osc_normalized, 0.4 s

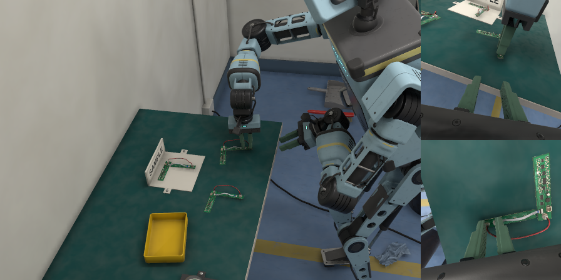R 437 -90 25, -5 2 -100, 98 -18 -5, 16. L 310 -50 42, 85 -16 -50, -18 -98 0, 34. Base. Camera 605 1305 1289, -2 -75 -66, -99 10 -8

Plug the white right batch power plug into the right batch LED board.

[-0.003, 0.002, -0.012, 0.000, 0.000, 0.000, 0.71, 0.000, 0.000, 0.000, 0.000, 0.000, 0.000, 0.39, 0.000, 0.000, 0.000]
